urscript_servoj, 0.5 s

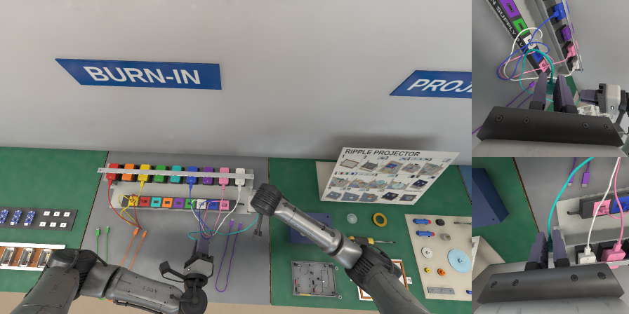R joints 12 23 -55 111 24 -98 61, 314 -87 178, 0 1 -100, 5 100 1, 11. L joints 18 34 -111 119 -53 -99 -20, 190 117 196, 87 -1 -49, 39 -60 70, 15. Torso joints 619. Base. Head 0 69. Camera 216 0 942, 36 0 -93, 0 -100 0
servoj([0.2094, 0.4056, -0.9537, 1.9369, 0.4124, -1.7069, 1.0630]) # right
rq_move(224) # right
servoj([0.3091, 0.6012, -1.9447, 2.0730, -0.9250, -1.7327, -0.3513]) # left
rq_move(214) # left
set_torso([0.619])
set_base([0.000, 0.000, 0.0000])
set_head([-0.0011, 1.1989])

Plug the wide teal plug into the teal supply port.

servoj([0.2527, 0.2544, -1.0093, 1.8368, 0.3582, -1.7415, 1.1036]) # right
rq_move(254) # right
servoj([0.2969, 0.7039, -1.9375, 1.9307, -1.2111, -1.7199, -0.7992]) # left
rq_move(255) # left
set_base([0.000, 0.000, -0.0001])
